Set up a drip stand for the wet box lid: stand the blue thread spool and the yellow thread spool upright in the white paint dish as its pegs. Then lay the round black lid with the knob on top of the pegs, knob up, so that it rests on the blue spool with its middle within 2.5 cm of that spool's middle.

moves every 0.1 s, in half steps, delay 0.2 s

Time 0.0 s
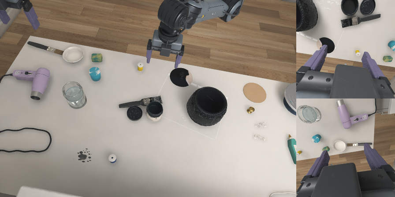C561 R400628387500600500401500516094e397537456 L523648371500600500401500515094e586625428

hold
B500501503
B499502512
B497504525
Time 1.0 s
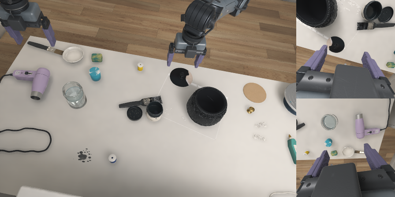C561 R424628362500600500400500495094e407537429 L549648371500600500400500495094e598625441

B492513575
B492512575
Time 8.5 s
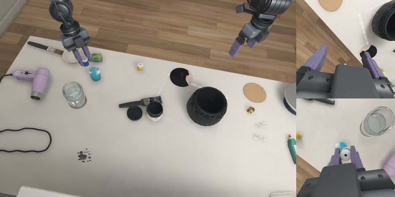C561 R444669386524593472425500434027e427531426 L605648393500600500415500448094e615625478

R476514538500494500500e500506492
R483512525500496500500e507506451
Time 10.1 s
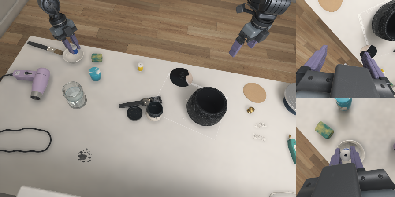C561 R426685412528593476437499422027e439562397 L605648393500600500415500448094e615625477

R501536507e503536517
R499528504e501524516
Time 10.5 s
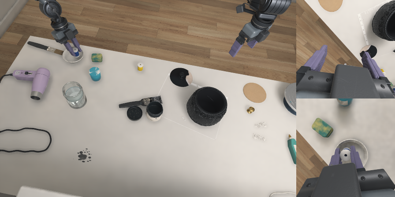C561 R426692413530593476437500422027e440570400 L605648393500600500415500448094e615625478

R500504500
hold
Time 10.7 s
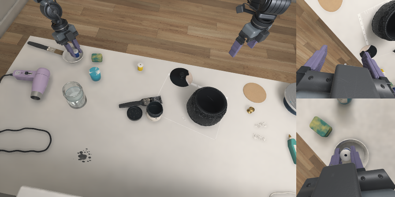C561 R426693413530592476437500422027e439570401 L605648393500600500415500448094e615625478

hold
hold
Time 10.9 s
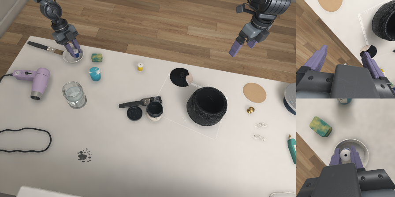C561 R426693413530592476437501422027e439570401 L605648393500600500415500448094e615624478

R500502500
hold
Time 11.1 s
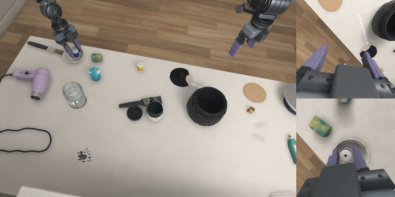C561 R426694413530592476437501422043e439571401 L605648393500600500415500448094e615625478

hold
hold
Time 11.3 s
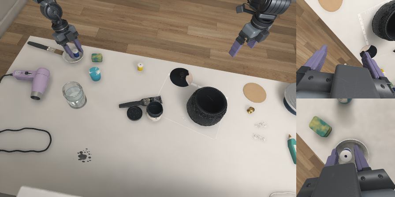C561 R426694413530593476437500422043e439571401 L605648393500600500415500448094e615625478

R500474500
R503446500500498503516e483432489
R525436494501492507500e482398484
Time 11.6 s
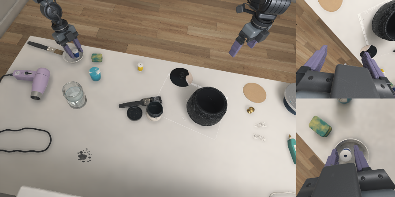C561 R426693413530593476437501422043e439568400 L605648393500600500415500448094e615625478

R559442489504486510500
R586460482506482511500
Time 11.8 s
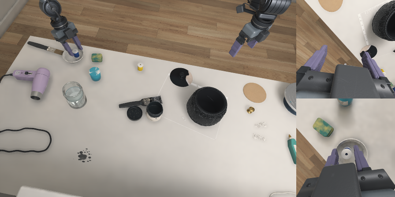C561 R427686413528593477438499422043e437557399 L605648393500600500415500448094e615625478

R599478481507482510500
R602488484507482510500
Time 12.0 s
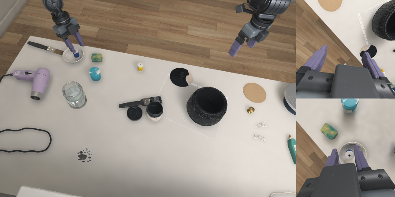C561 R434680411525595480443498418048e436546398 L605648393500600500415500448094e615625478

R599494484506480511500
R599498481507480513500
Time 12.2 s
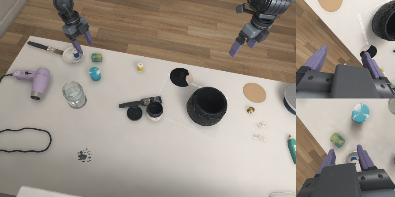C561 R446679409522596484449498414059e436539398 L605648393500600500415500448094e615625478

R599502481507482513500
R599504481506482511500
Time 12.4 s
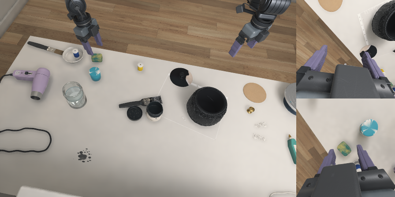C561 R457678408519597488456497410059e436537398 L605648393500600500415500448094e615625478

R599508484506482511500
R599510484507482513500
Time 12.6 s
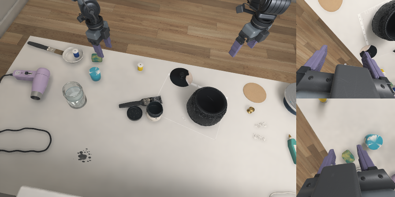C561 R468678405515598491462497408059e437539397 L605648393500600500415500448094e615625478

R598510482507482513500
R595512479504482513500
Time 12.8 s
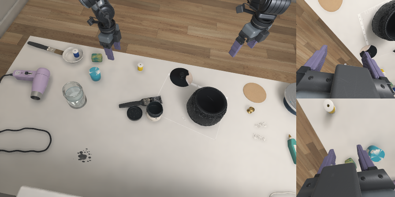C561 R479679404511599494469498405059e438544395 L605648393500600500415500448094e615625478

R589512482504484513500
R574510486504486510500
